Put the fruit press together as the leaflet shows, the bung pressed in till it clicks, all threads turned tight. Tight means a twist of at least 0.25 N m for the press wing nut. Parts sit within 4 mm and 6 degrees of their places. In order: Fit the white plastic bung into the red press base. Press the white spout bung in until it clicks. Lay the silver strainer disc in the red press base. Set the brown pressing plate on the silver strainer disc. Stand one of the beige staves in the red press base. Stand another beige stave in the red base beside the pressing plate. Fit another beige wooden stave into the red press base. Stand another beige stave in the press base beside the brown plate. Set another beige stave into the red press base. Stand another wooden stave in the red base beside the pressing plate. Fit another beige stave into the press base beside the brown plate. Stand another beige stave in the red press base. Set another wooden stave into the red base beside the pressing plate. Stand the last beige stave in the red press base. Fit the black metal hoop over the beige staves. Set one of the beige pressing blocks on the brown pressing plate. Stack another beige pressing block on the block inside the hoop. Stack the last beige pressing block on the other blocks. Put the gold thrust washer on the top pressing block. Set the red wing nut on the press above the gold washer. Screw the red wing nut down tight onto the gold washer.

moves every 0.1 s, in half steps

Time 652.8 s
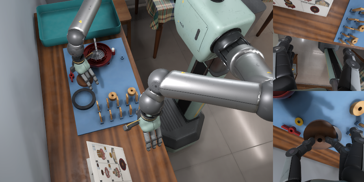C560 R443761421499600500577501436023t500483645i523582643m500523646r477582643e474659481 L520711322500600500460499592126t500576645i523426647m500426647r477426647e592618310

R519448595501464498500 L466498420
R521448595501464498500 L473500434
R522448593500464500500 L480498453
R520446593500464500500 L490498475
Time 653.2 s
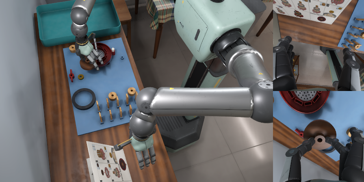C560 R446751441499600500591501459023t500483645i523582643m500523646r477582643e476650503 L514712307500600500460499592126t500576645i523426647m500426647r477426647e587620310

R520448593501464498500
R522448593501464498500
R522448593500464500500
R520450593500464500500
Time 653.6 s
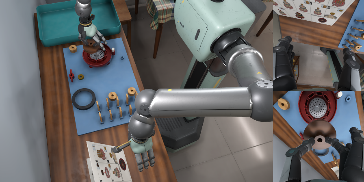C560 R451739461500600499599500486023t500483645i523582643m500523646r477583643e483645523 L514711306499600500460500592126t500576645i523426647m500426647r477426647e587620310

R519456588502464501500
R515492566502474499500
R510528540502484499500
R503532518e500510506
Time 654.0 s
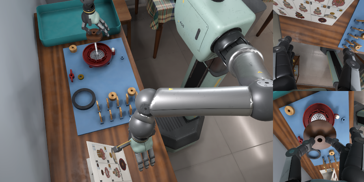C560 R453738475500600500600500506023t500483645i523583643m500523646r477583643e490646535 L514711307499600500460500592126t500576645i523426647m500426647r477426647e587620310

R501514504500498500500e499500498
hold
hold
hold
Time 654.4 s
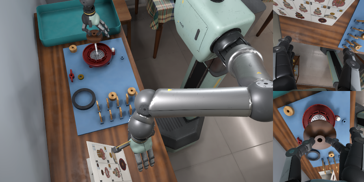C560 R453740476500600500600500507023t500483645i523583643m500523646r477583643e490646536 L514712306499600500460500592126t500576645i523426647m500426647r477426647e587620310

hold
L504498501
R501498498 L503498503
hold
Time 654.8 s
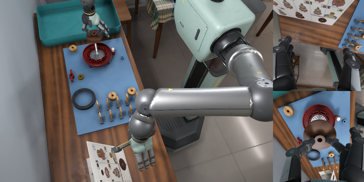C560 R453740476500600500600500506023t500483645i523583643m500523646r477583643e490646536 L514711307499600500460500592126t500576645i523426647m500426647r477426647e587620310

hold
hold
R501502498502500501500
R499506496503500503500
R501510496 L502498499
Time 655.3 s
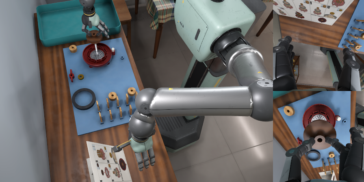C560 R453740475500600501600500507023t500483645i523583643m500523646r477583643e489646534 L514711307499600500460500592126t500576645i523426647m500426647r477426647e587620310

R502512499
R504522501
R501530502496500499500
R501532504487500496500
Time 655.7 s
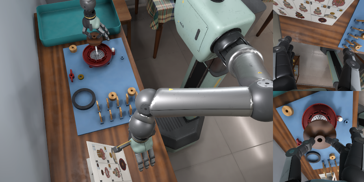C560 R453745475499600500600500507023t500483645i523583643m500523646r477583643e488648534 L514711306499600500460500592126t500576645i523426647m500426647r477426647e587620310

R501532504477500494500
R501532504471498492500
R502532507469498491500
R502534507467498493500
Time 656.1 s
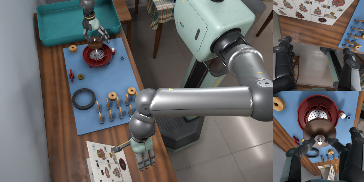C560 R453753475506598481600496508021t500484645i523583643m500522646r477583643e493656543 L514711306499600500460500592126t500576645i523426647m500426647r477426647e587620310

R500536506465498492500
R500540506467498491500
R502546509469498491500
R502560507480498497500
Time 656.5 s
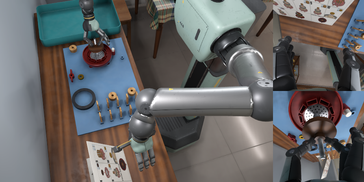C560 R453761475512590458599492511021t500484645i523583643m500522646r477583643e497663548 L514711306499600500460500592126t500576645i523426647m500426647r477426647e587620310

R503572505
R503564503
R503546503
R503522503
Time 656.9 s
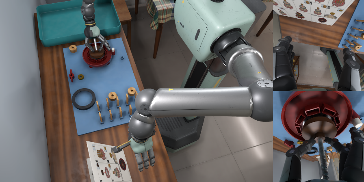C560 R453774475513588455599492512021t500484645i523583643m500522646r477583643e495668546 L514711306499600500460500592126t500576645i523426647m500426647r477426647e587620310

hold
R503502503
R503502503501500498500
hold
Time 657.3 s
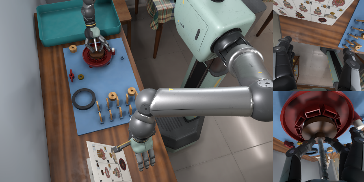C560 R453775475513588455599492512021t500484645i523583643m500522646r477583643e495668546 L514711306499600500460500592126t500576645i523426647m500426647r477426647e587620310

hold
Rt500504499m500495499
Rt500501500m500498500
Rt500499500m500501500
hold
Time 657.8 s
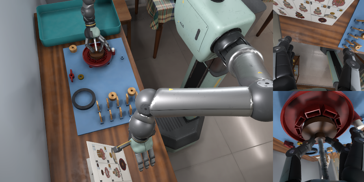C560 R452775475513588455599492512022t500484645i523583643m500523646r477583643e495668546 L514711306499600500460500592126t500576645i523426647m500426647r477426647e587620310

R503502503t500498500
Rm500501500
Rt500496500m500503499
Rt500490501i500507496m500506500r500507496
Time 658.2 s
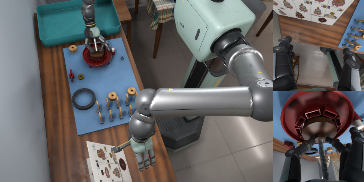C560 R452775476513588455599492512025t500483644i523583643m500525646r477583643e495668546 L514711306499600500460500592126t500576645i523426647m500426647r477426647e587620310

Rt500486500i500512492m500505500r500512492
Rt500486501i500515490m500502501r500515490
R501496502t500487501i500513491r500513491
R499478510i500509494m500498500r500509494
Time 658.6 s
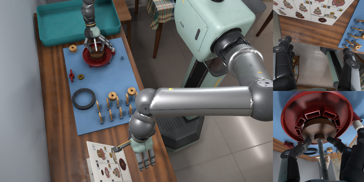C560 R453775476513588455599491511041t500471645i523598633m500529647r477598633e495668546 L514711307499600500460500592126t500576645i523426647m500426647r477426647e587620310

R497454520m500497500
R496428524t500502500i500502498m500497500r500502498 L504498501
R499412520t500505500
R501406511t500506500
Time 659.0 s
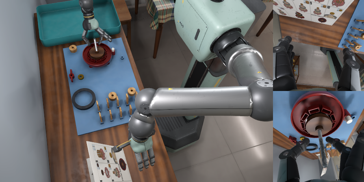C560 R451761481513588455599491511041t500468645i523600631m500526647r477600631e499664551 L514711307499600500460500592126t500576645i523426647m500426647r477426647e587620310

R502406501i500503497r500503497
R510410486502500501500
R523418471506500502500i500502498m500499500r500502498
R544454446509498505500t500502499m500496499
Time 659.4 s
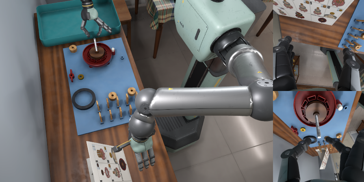C560 R453743478512589457599492511036t500472645i523600631m500526647r477600631e503660554 L514711307499600500460500592126t500576645i523426647m500426647r477426647e587620310

R561492423510496507500t500505499i500499500m500493498r500499500e482484483
R570514412512496508500t500501500i500503497m500499500r500503497
R568518411512496508500t500503499i500503498m500496499r500503498
R570520412512496508500t500500501i500505495m500502501r500505495
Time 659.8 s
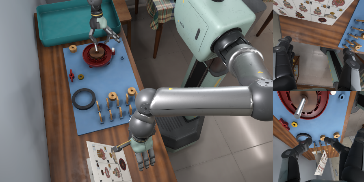C560 R467744461508594466599497513030t500475644i523599633m500522646r477599633e497658548 L514711307499600500460500592126t500576645i523426647m500426647r477426647e587620310

R570520413512496508500t500502500i500504497m500498500r500504497e443482428
R570520413512496508500t500504499i500498502m500494499r500498502e437480412
R570520413512496510500t500502500i500502499m500500501r500502499e436482393
R570520412512496510500t500502500i500499500m500497500r500499500e438486379
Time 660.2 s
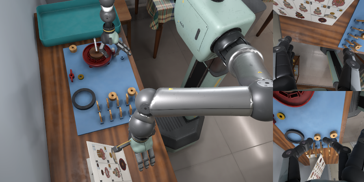C560 R481748442502597475599502516024t500477644i523601631m500518646r477601631e485654530 L514711307499600500460500592126t500576645i523426647m500426647r477426647e587620310

R572520412512496510500t500499501i500502498m500502501r500502498e444486364
R570518413512496510500t500500501i500503497r500503497
R569518415512494510500i500504497r500504497
R571520416512494510500t500502499m500497499
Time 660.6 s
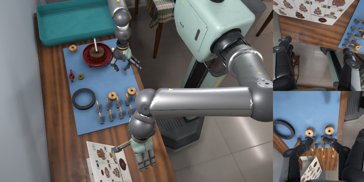C560 R496753424495599484598508520025t500477645i523600631m500520646r477601631e475652498 L514711306499600500460500592126t500576645i523426647m500426647r477426647e587620310

R572520414512494510500t500504499i500499501m500493498r500499501
R571520416512494510500t500501500i500501499m500499500r500501499e519504333
R568520419510494509500t500503499i500499500m500497499r500499500e535506344
R559528431508496508500t500500501i500501499m500503501r500501499
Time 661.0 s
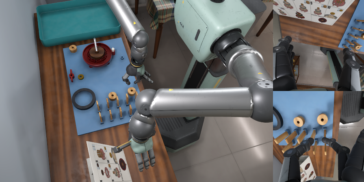C560 R510758405488599493596513525020t500479644i523601631m500516646r477601631e479653461 L514711306499600500460500592126t500576645i523426647m500426647r477426647e587620310

R546532446506496508500t500501500m500499500
R524522473t500504499i500501499m500494499r500501499
Rt500501500i500504497m500502501r500504497
hold
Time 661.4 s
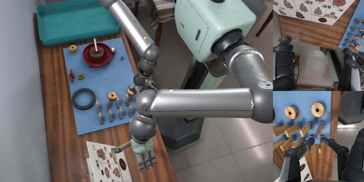C560 R516763397485599496595516527015t500481644i523600632m500514645r477600632e484656448 L514711306499600500460500592126t500576645i523426647m500426647r477426647e587619310

R501498504t500498501i500503497r500503497
hold
hold
R499516502502500501500
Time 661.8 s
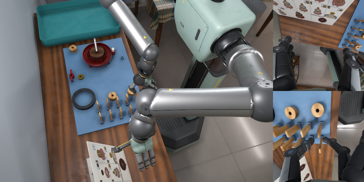C560 R516762398485599495595516527021t500480645i523603629m500518647r477603629e484656448 L514711306499600500460500592126t500576645i523426647m500426647r477426647e587620310

R496532505504500501500t500502500m500498500
R496540505t500505500m500495500
R499536504t500505500m500495500
R501522504t500505500m500495500
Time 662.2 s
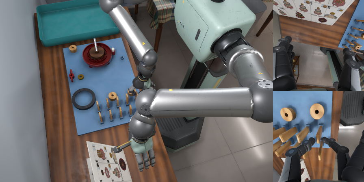C560 R516770398485599497595515528014t500483645i523603629m500515647r477603629e485662446 L514711306499600500460500592126t500576645i523426647m500426647r477426647e587620310

Rt500505500m500495500
Rt500505500m500495500
Rt500505500m500495500
Rt500501499m500498499
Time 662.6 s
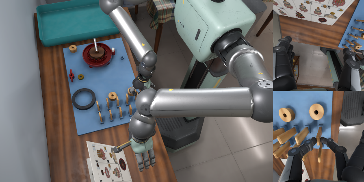C560 R516771398485599497595516528006t500487645i523603629m500511647r477603629e485663446 L514711306499600500460500592126t500576645i523426647m500426647r477426647e587620310

Rt500504498i500498502m500493497r500498502
Rt500507496i500494505m500488494r500494505
R499496502t500508496m500487494
R501476502i500494505r500494505
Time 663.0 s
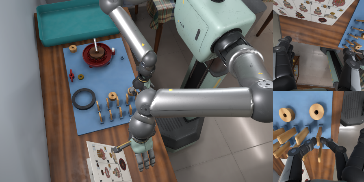C560 R516771398485599497595515528004t500488644i523598633m500510646r477598633e485662446 L514711306499600500460500592126t500576645i523426647m500426647r477426647e587620310

R501454504i500494505r500494505
R497430512499496502500i500493505r500493505
R493416525500490500500i500493505r500493505e498420531
R484426551500480500500t500507498i500493504r500493504e493408556
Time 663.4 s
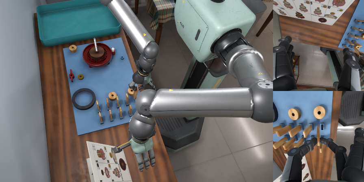C560 R515758400485599496594516531003t500489644i523591638m500510646r477591638e484651450 L514711306499600500460500592126t500576645i523426647m500426647r477426647e587620310

R475448576500472500500i500493504r500493504e483430583
R469472589500466500500
R466488592500464500500i500494503m500487494r500494503e467500618
R466494592500464500500
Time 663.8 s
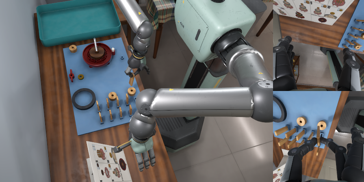C560 R508750418486599493584516552003t500489644i523584642m500510646r477584642e479642472 L514711306499600500460500592126t500576645i523426647m500426647r477426647e587620310

R466494592500464500500t500507497i500495502r500495502
R467494590500464500500i500496502r500496502
R463494587500464500500
R459494588500464500500
